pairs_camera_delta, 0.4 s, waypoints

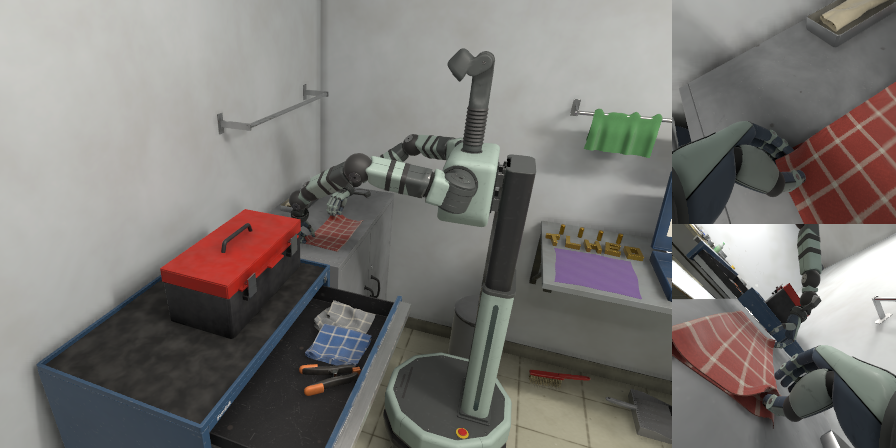R -1 -41 1930, -29 96 0, -48 -15 -87, 22, tips 13 22 104, 18 57 105, 3 57 105, -11 57 103. L -103 46 1748, 58 63 52, 80 -28 -54, 22, tips 13 -22 105, 18 -56 105, 3 -57 106, -11 -57 102. Base. Camera 1734, 2 -90 -44

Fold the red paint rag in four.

R: position x=+10 y=-20 z=+21 rotation rx=+0.4 ry=+1.0 rz=+0.2 grip=-1 thumb thumb_x=+0 thumb_y=+0 thumb_z=+0 index index_x=+0 index_y=+0 index_z=-1 middle middle_x=+0 middle_y=+0 middle_z=+0 ring ring_x=+0 ring_y=+0 ring_z=+0 | L: position x=-22 y=-8 z=-8 rotation rx=+1.2 ry=-0.8 rz=+1.8 thumb thumb_x=+0 thumb_y=+0 thumb_z=+0 index index_x=+0 index_y=+0 index_z=+0 ring ring_x=+0 ring_y=+1 ring_z=+0 | base forward=+0 left=+0 turn_left=+0.0
